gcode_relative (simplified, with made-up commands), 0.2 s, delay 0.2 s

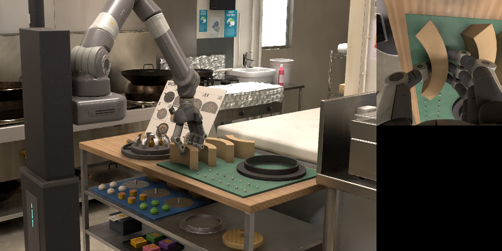R 477 13 80, 3 1 -100, 100 8 3, 26, tips 0 -25 175, 30 22 177, 0 25 178, -30 22 177. Camera -743 -1751 632, 56 80 -21, 82 -57 1

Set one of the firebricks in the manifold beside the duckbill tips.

G91 G1 X-0.6 Y16.1 Z40.3 A0.0 B-0.2 C4.1 S11.0
